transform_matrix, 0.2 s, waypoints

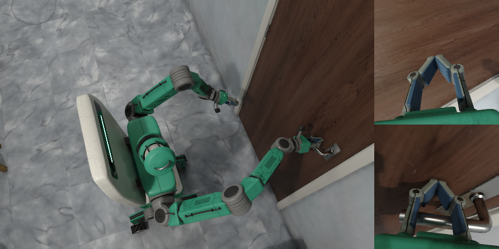R 818 -217 990, 98 -10 -18, 0 -87 50, 0. L 606 214 737, 82 -40 -41, -37 17 -91, 0. Base. Camera 51 -498 2311, 13 39 -91, 95 -32 0
right matrix: 0.210 0.002 0.978 0.818 0.490 -0.866 -0.103 -0.217 0.846 0.501 -0.183 0.990; gripper: 0.000
left matrix: -0.436 -0.371 0.820 0.606 -0.900 0.174 -0.400 0.214 0.006 -0.912 -0.410 0.737; gripper: 0.000
base: 0.000 0.000 0.000

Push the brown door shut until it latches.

right matrix: 0.210 0.003 0.978 0.823 0.344 -0.936 -0.071 -0.214 0.915 0.351 -0.197 1.001; gripper: 0.034
left matrix: -0.436 -0.373 0.819 0.607 -0.900 0.175 -0.399 0.214 0.005 -0.911 -0.412 0.736; gripper: 0.040
